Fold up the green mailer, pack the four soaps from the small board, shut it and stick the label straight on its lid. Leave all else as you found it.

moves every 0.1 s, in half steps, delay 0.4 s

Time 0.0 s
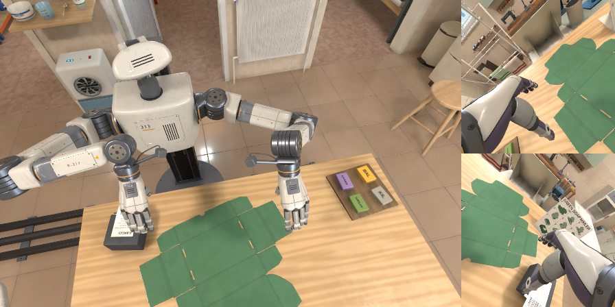C555 R434687332500600500519500402096t515488623i521606624m504606625r487607622l472604602e347648342 L538686330500600500481500598096t515512623i521394624m504394625r487393622l472396602e565687413

hold
R500498500 L500498500
R500492500e500492500 L500492500e500492500
R500482500e500482500 L500484500e500482500
R500474500e500474500 L500474500e500474500
R500468500e500466500 L500466500e500466500
R500460500e500460500 L500460500e500460500
R500452500e500456500 L500452500e500456497
R500446500e502452501 L500446500e499454494
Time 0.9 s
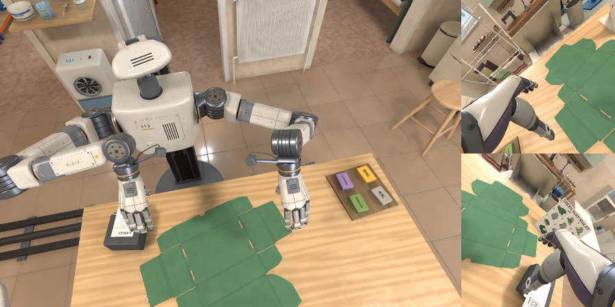C555 R434684332500600500519500402096t515488623i521606624m504606625r487607622l472604602e347645342 L538683330500600500481500598096t515512623i521394624m504394625r487393622l472396602e565684413

R500446500e500452503 L500446500e498452496
R500456500e500458500 L500456500e500458500
R500460500e500460500 L500460500e500460500
R500460500e500458500 L500460500e500458500
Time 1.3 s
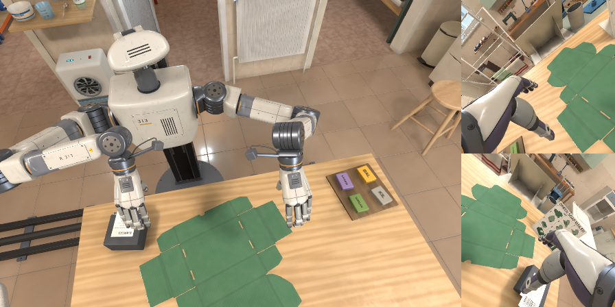C555 R434676332500600500519500402096t515488623i521606624m504606625r487607622l472604602e347636342 L538674330500600500481500598096t515512623i521394624m504394625r487393622l472396602e565675412

R500458500e500458500 L500458500e500458500
R499460502e500458500 L500460500e500458500
R500460500e500458500 L500460500e502458501
R500460500e500458500 L500460500e502458501
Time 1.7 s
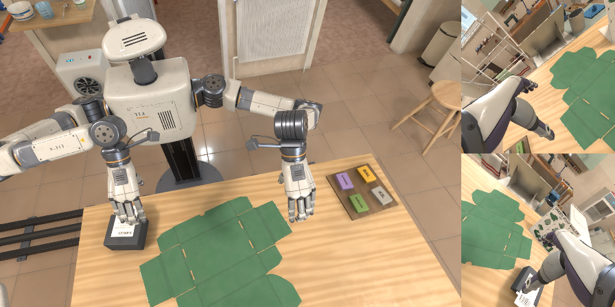C555 R434666332500600500519500402096t515488623i521606624m504606625r487607622l472604602e347627342 L538665330500600500481500598096t515512623i521394624m504394625r487393622l472396602e565666412

R500456500e500458500 L500456500e500458500
R500456500e500458500 L500456500e498458499
R500458500e500458500 L500458500e500458500
R500460500e500460500 L500460500e500458500
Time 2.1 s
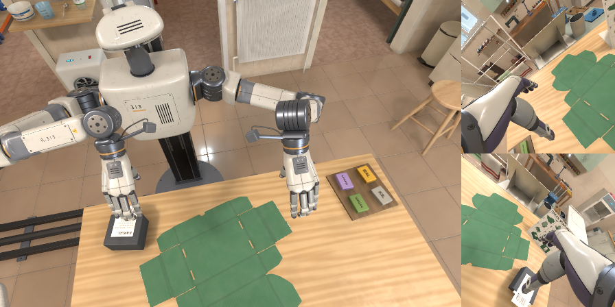C555 R434658332500600500519500402096t515488623i521606624m504606625r487607622l472604602e347619342 L538657330500600500481500598096t515512623i521394624m504394625r487393622l472396602e565657412

R500464500e500462500 L500464500e502462501
R500462500e500462500 L500462500e500462500
R500460500e500460500 L500460500e500462500
R500458500e500460500 L500458500e500460500
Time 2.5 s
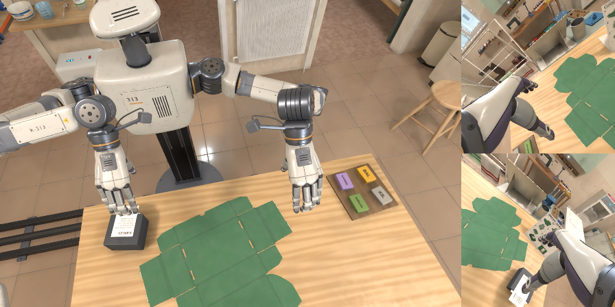C555 R434649332500600500519500402096t515488623i521606624m504606625r487607622l472604602e347610342 L538648330500600500481500598096t515512623i521394624m504394625r487393622l472396602e565649412

R500460500e500460500 L500460500e500460500
R500462500e500462500 L500462500e500460500
R500462500e500462500 L500462500e500462500
R500462500e500462500 L500462500e500462500
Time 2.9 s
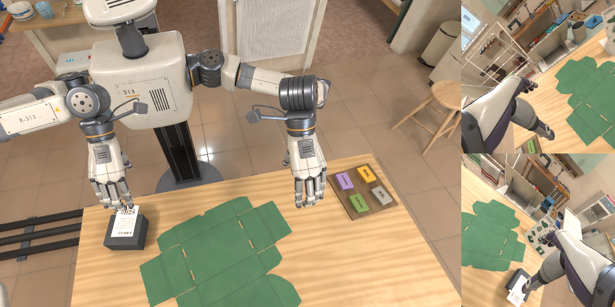C555 R434641332500600500519500402096t515488623i521606624m504606625r487607622l472604602e347602342 L538640330500600500481500598096t515512623i521394624m504394625r487393622l472396602e565641412

R500464500e500462500 L500464500e500462500
R500464500e500462500 L500464500e500462500
R500462500e500462500 L500462500e500462500
R500460500e500462500 L500460500e500462500
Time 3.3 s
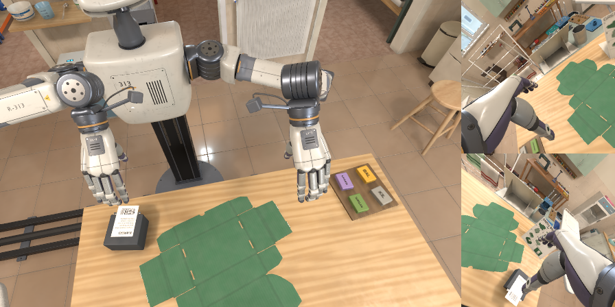C555 R434633332500600500519500402096t515488623i521606624m504606625r487607622l472604602e347594342 L538632330500600500481500598096t515512623i521394624m504394625r487393622l472396602e565633412

R500462500e500462500 L500462500e500462500
R500462500e500462500 L500462500e500462500
R500462500e500462500 L500462500e500462500
R500462500e500462500 L500462500e500462500
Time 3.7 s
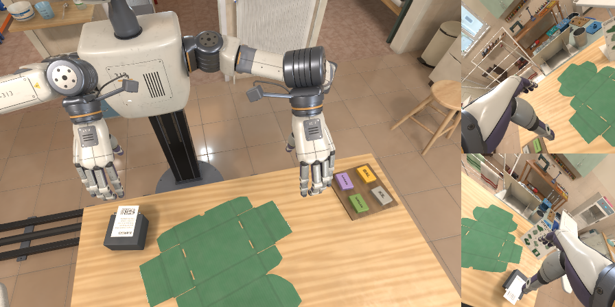C555 R434625332500600500519500402096t515488623i521606624m504606625r487607622l472604602e347587342 L538624330500600500481500598096t515512623i521394624m504394625r487393622l472396602e565625412

R500462500e500462500 L500462500e500462500
R500466500e498464499 L500464500e500464500
R500470500e500464497 L500470500e501464506
R500478500e500470497 L500478500e502468507
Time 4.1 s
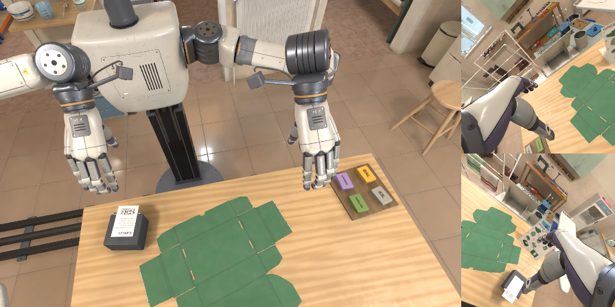C555 R434617332500600500519500402096t515488623i521606624m504606625r487607622l472604602e347579342 L538616330500600500481500598096t515512623i521394624m504394625r487393622l472396602e565617412

R500486500e498482499 L500486500e501480506
hold
hold
hold
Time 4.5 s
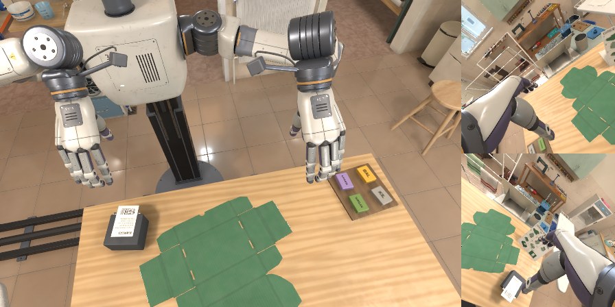C555 R434611332500600500519500402096t515488623i521606624m504606625r487607622l472604602e347572342 L538609330500600500481500598096t515512623i521394624m504394625r487393622l472396602e565610413

B500505500
R500498500 B500515500
B500529500
B500541500
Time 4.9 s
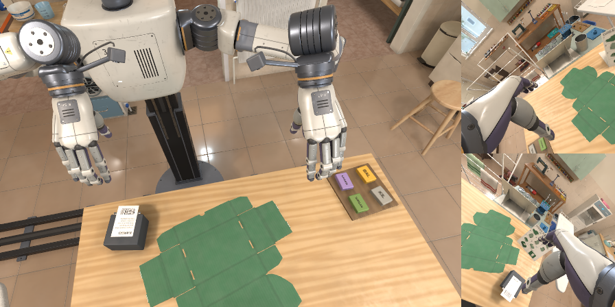C555 R434610332500600500519500402096t515488623i521606624m504606625r487607622l472604602e347571342 L538608330500600500481500598096t515512623i521394624m504394625r487393622l472396602e565609413

B500551499
B500558499
B500561500
B500562500
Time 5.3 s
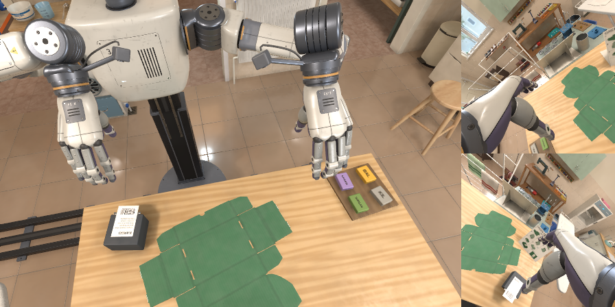C555 R440610333501600500519500402096t515488623i521606624m504606625r487607622l472604602e358571344 L544608332501600500481500598096t515512623i521394624m504394625r487393622l472396602e576609415

B500557499
B500551499
B500540500
B500530500
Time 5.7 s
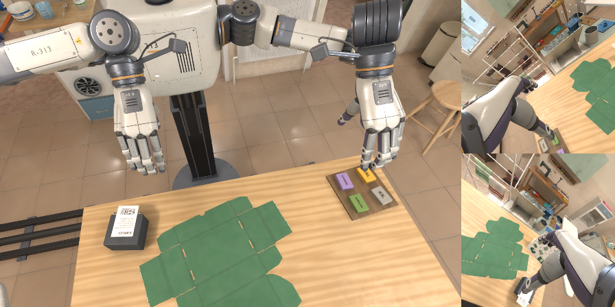C555 R468610338500600500519500402096t515488623i521606624m504606625r487607622l472604602e384571349 L572608337500600500481500598096t515512623i521394624m504394625r487393622l472396602e602609420

B500517500
hold
hold
hold
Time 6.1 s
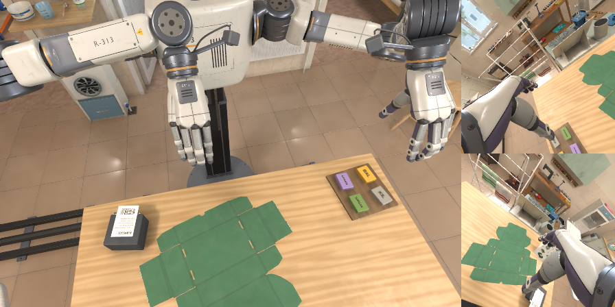C555 R489609343500600500519500402096t515488623i521606624m504606625r487607622l472604602e402571353 L593609341499600500481500598096t515512623i521394624m504394625r487393622l472396602e620609423

hold
hold
hold
hold
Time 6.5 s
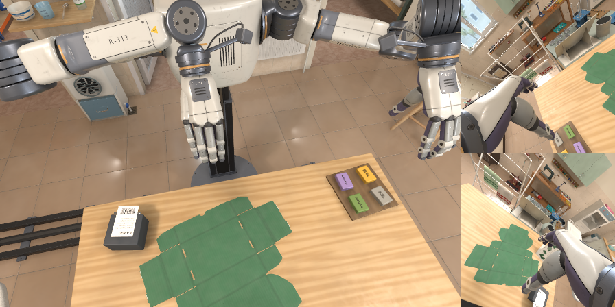C555 R490609343500600500519500402096t515488623i521606624m504606625r487607622l472604602e403571353 L594608341500600500481500598096t515512623i521394624m504394625r487393622l472396602e621609423

hold
hold
Rt504502501i500502499
Rt531521502i501510496m500507499r500502499
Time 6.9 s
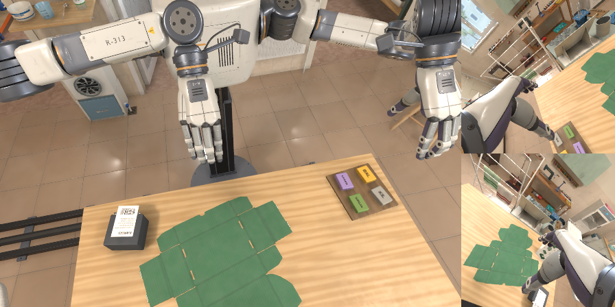C555 R491609343500600500519500402096t515488623i521606624m504606625r487607622l472604602e403571353 L594608341500600500481500598096t515512623i521394624m504394625r487393622l472396602e622609423

Rt555551491i503526485m500518496r499512496l498504498
Rt553577471i505533477m500531489r497520491l494509493
Rt518587455i504527478m500536480r496532480l490515487
Rt488565462i503517483m501523485r496524483l491515485
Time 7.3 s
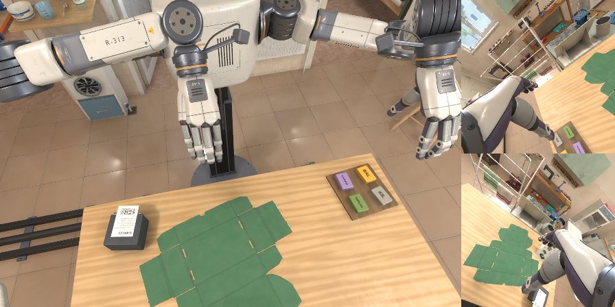C555 R490609343500600500519500402096t518489624i521606624m504607625r487607622l472604602e403571353 L594608341500600500481500598096t515512623i521394624m504394625r487393622l472396602e622609423

Ri501507492m501511491
Rt486513494m500505495r499503496
Rt491505498m500504496r500502497l498503496
Rt494503499i500501499r500502497
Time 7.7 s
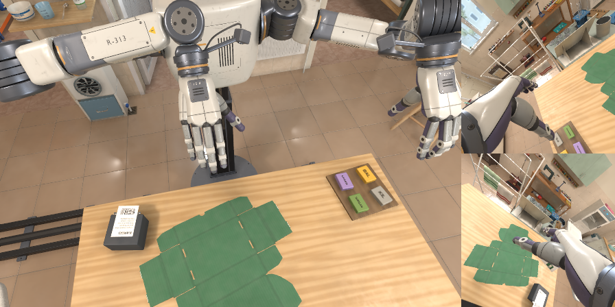C555 R490609343500600500519500402047t578580588i526639602m504645610r484636607l465614595e404571353 L594608341500600500481500598096t515512623i521394624m504394625r487393622l472396602e622609423

R502500494500498500500t500501499i500501499
R506502485503496500500t499501499i500501498e503516492
R510504473506494499500t501500499i501502497e502528487
R512508459507492498500t498501499e502540484
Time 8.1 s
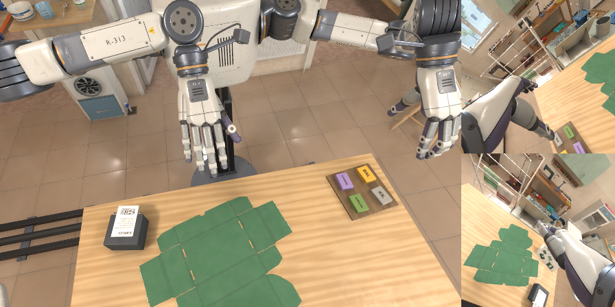C555 R490609343500600500519500402030t558602576i526641601m504653602r482644599l461620589e403571353 L594608341500600500481500598096t515512623i521394624m504394625r487393622l472396602e622609423

R514514443508488496500e503552482
R512522432508486496500i500503496e504564481
R506532418510486497500e505578479
R497544406510488497500e503586482
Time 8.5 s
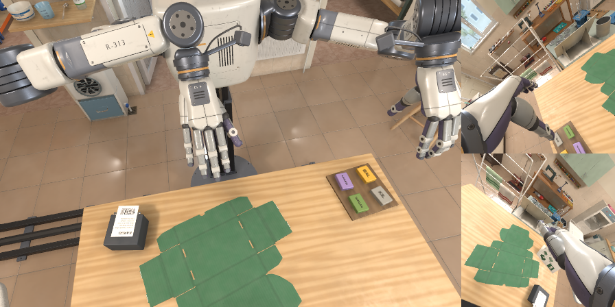C555 R492610339500600503522502402029t557603575i526640601m504653602r482645598l461620589e404576351 L594608341500600500481500598096t515512623i521394624m504394625r487393622l472396602e622609423

R486560398510488497500e502594487
R472580393510488500500e499596492
R456604391510488503500e497606500
R441624397511490505500e497610508
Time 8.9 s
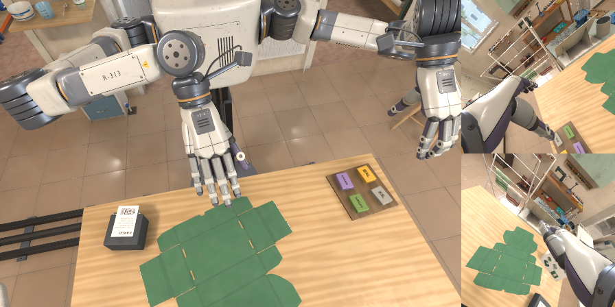C555 R494615325502600510531508405028t555604574i526641601m504653602r482645598l461620589e405591347 L594608341500600500481500598096t515512623i521394624m504394625r487393622l472396602e622609423

R427644407514492508500e497606515
R413662422515492511500e495600521
R402672441515492513500e494600528
R396676463515492513500e494596532
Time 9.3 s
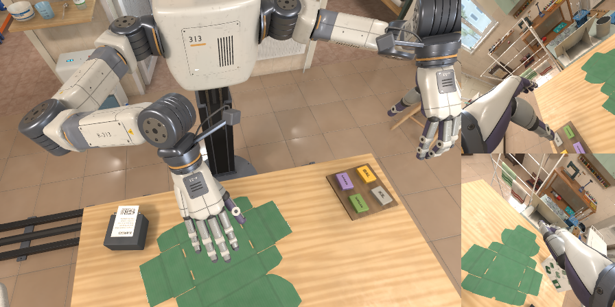C555 R488632303500598518539516409028t555604574i526641601m504653602r482645598l461620589e405612347 L594608341500600500481500598096t515512623i521394624m504394625r487393622l472396602e622609423

R393676484517492515500e491586536
R397664502517490515500e490572537
R404648516517490515500e493562537
R412630525515492513500e492554534
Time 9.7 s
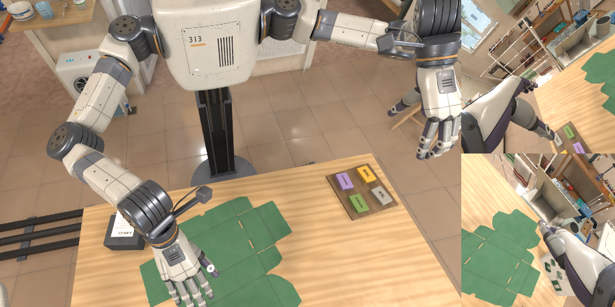C555 R469665289491595529542530414028t555604574i526641601m504653602r482645598l460620589e404632352 L594608341500600500481500598096t515512623i521394624m504394625r487393622l472396602e622609423

R428604527512494511500e493542530
R447578525509496509500e493532522
R467548518506496505500e498520516
R483522510503498502500e499510509
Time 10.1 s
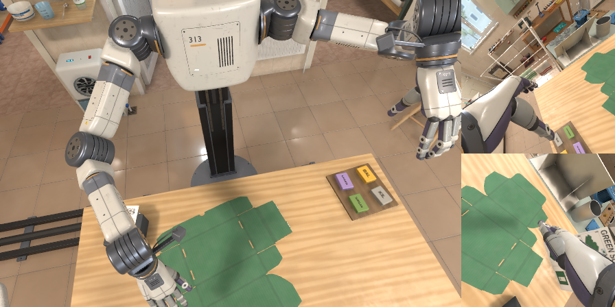C555 R448698290480590540544545422028t555604574i526641601m504653602r482645598l460620588e403645359 L594608341500600500481500598096t515512623i521394624m504394625r487393622l472396602e622609423

R496506502e499502502
hold
Rl500502497
hold
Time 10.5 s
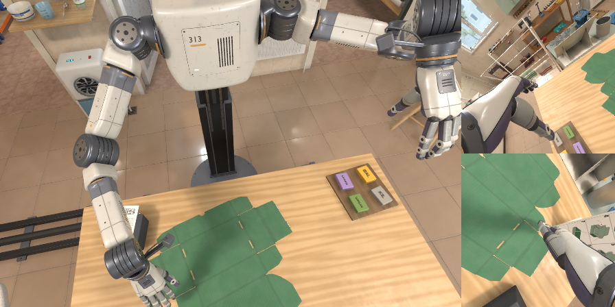C555 R438712294474586544544551426028t555604574i526641601m504653602r482645598l460620588e402650362 L594608341500600500481500598096t515512623i521394624m504394625r487393622l472396602e622609423

hold
L498508493501504498500
L493526482502512497500
R500500500 L488550466505522494500
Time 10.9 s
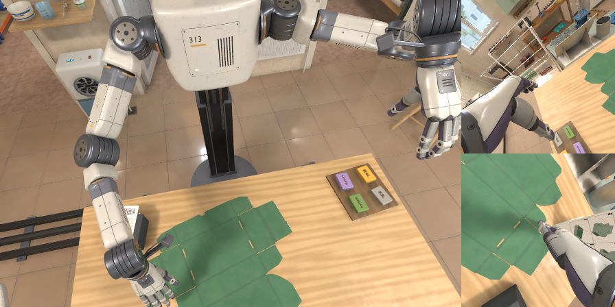C555 R438712294474586544544552426028t555604574i526641601m504653602r482645598l461620588e402650362 L594608341500600500481500598096t515512623i521394624m504394625r487393622l472396602e622610423

L478578452505532489500
L471606442505542486500e481550471
L463632436505552484500e475566469
L454658437503558482500e470574470
L445678443501562481500e463584476
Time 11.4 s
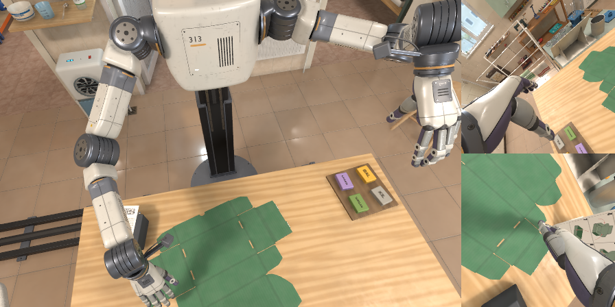C555 R438712295474586544544551426028t555604574i526641601m504653602r482645598l461620589e402650362 L592615336503600502492498600096t515512623i521394624m504394625r487393622l472396602e620613420

L437694454500566480500e459592482
L431698469499566482500e454594491
L425698484496564482500e452594502
L421692499492562484500e450590511
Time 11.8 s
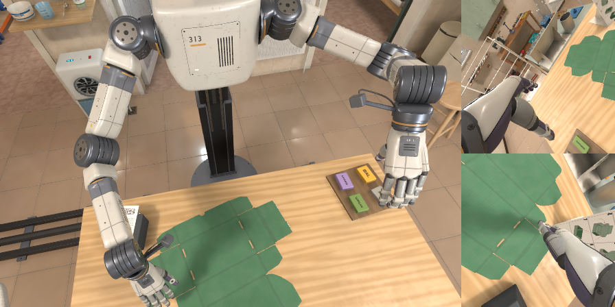C555 R438712294474586544544552426028t555604574i526641600m504653602r482645598l461620589e402649362 L585643324516599502528493596096t515512623i521394624m504394625r487393622l472396602e614628414

L422676515491556486500e451582519
L428652524491550489500e455572521
L436622527491542491500e462560522
L449596525493532492500e469546519
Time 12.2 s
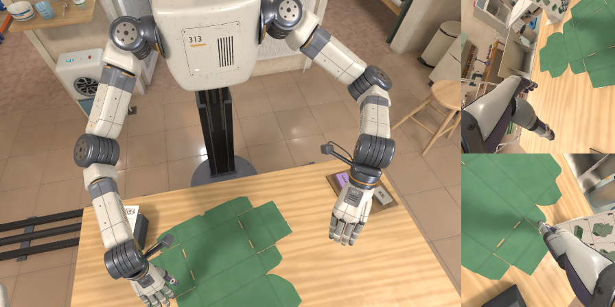C555 R438712294474586544544552426028t555604574i526641600m504653602r482645598l461620588e402649362 L571683317527596491567488574096t515512623i521394624m504394625r487393622l472396602e604646413

L466562520494520495500e479530515
L480532510497510498500
hold
hold
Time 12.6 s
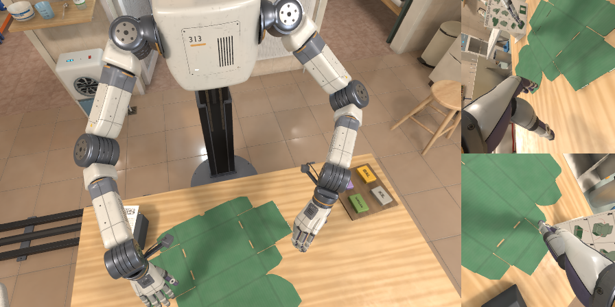C555 R438712294474586544544552426028t555604574i526641600m504653602r482645598l461621588e402650362 L557712321529593477586485548096t515512623i521394624m504394625r487393622l472396602e596659417

hold
R500522503 L500522503
R499544504 L501544506
R500556507 L502556507
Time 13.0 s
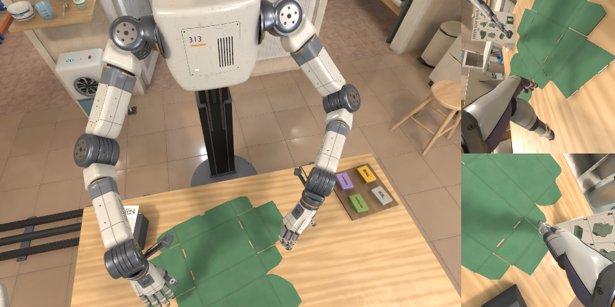C555 R438712294474586544544552426028t555604574i526641600m504653602r482645598l461621588e402650362 L554718323530592473589484543096t515512623i521394624m504394625r487393622l472396602e595661418

R499554504 L502554504
R500548503 L502550504
R502540501 L499540502497502500500
R500528500 L500526500
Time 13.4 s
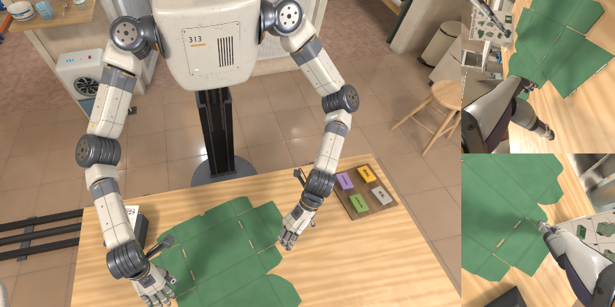C555 R438718295474586545544552426028t555604574i526641600m504653602r482645598l461621588e404652363 L554724323529592473589484543096t515512623i521394624m504394625r487393622l472396602e593663418

R500518500 L500518500500500500500
R500508500
hold
hold
